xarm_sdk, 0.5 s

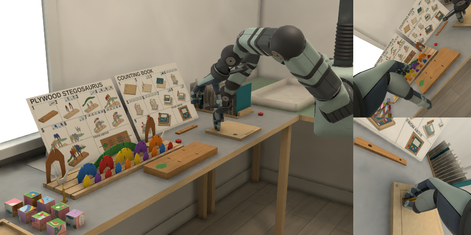R 536 -325 27, -2 4 -100, 44 -90 -5, 4, tips 12 27 105, 19 44 105, 5 44 104, -8 34 53. L 482 133 265, 1 0 -100, -91 41 -1, 81, tips 13 10 103, 18 -89 104, 3 -89 105, -11 -90 102. Base. Camera 154 1653 694, 27 -92 -30, -96 -28 0
right.set_servo_cartesian([536.1, -325.2, 26.7, -177.1, 0.1, 26.1])
right.set_gripper_position(46)
right.move_thumb(12.2, 27.1, 104.8)
right.move_index(19.5, 44.4, 104.9)
right.move_middle(5.2, 43.7, 104.5)
right.move_ring(-8.5, 34.0, 53.3)
left.set_servo_cartesian([482.3, 132.6, 265.4, -179.6, 0.1, -114.5])
left.set_gripper_position(850)
left.move_thumb(12.6, 10.3, 103.3)
left.move_index(17.8, -89.0, 104.3)
left.move_middle(3.4, -89.5, 105.3)
left.move_ring(-10.6, -90.1, 102.1)
base.move(0.0, 0.0, 0.0)

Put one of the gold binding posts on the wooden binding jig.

right.set_servo_cartesian([536.5, -326.2, 27.0, -177.1, 0.1, 26.0])
right.set_gripper_position(208)
right.move_thumb(12.2, 23.5, 104.3)
right.move_index(20.1, 54.8, 105.5)
right.move_middle(5.2, 54.8, 105.1)
right.move_ring(-8.5, 34.0, 54.8)
left.set_servo_cartesian([482.5, 132.1, 265.4, -179.6, 0.2, -114.5])
